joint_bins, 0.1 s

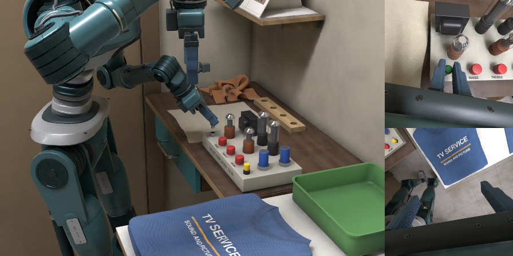R joints 103 77 -73 121 -70 113 -140, 330 -330 1209, 0 1 -100, 16 -99 -1, 110. L joints -11 17 -41 131 -28 -88 53, 339 140 897, 62 16 -77, 24 -97 -1, 14. Torso joints 490. Base. Camera 457 -1409 1567, -10 91 -41, 99 11 -1

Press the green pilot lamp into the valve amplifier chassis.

128 128 128 128 128 128 128 255 127 129 128 127 128 130 129 1 128 128 128 128
